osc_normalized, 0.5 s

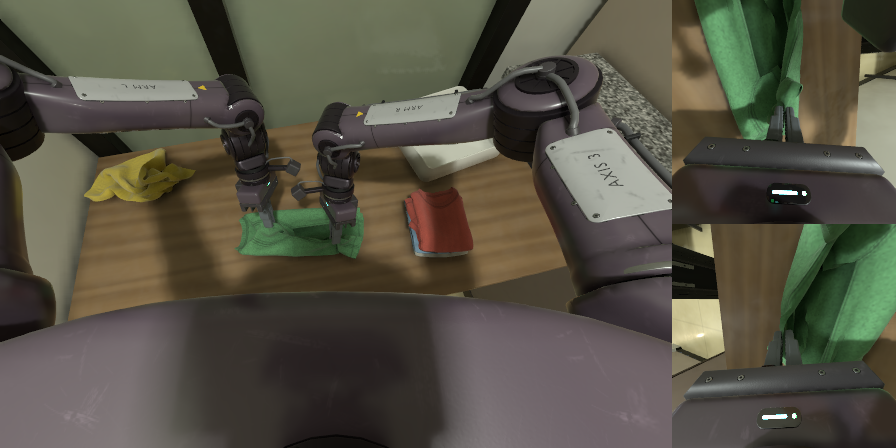R 379 3 53, -43 5 -90, 85 37 -38, 4. L 409 164 84, -38 -7 -92, -92 14 37, 4. Base. Head 0 64. Camera 119 1 672, 43 0 -90, 0 -100 0

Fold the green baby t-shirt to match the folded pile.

[-0.087, 0.000, 0.039, -0.036, -0.211, -0.148, 0.88, -0.241, -0.011, 0.135, 0.061, -0.164, 0.223, 0.90, 0.000, 0.000, 0.000, 0.000, 0.000]
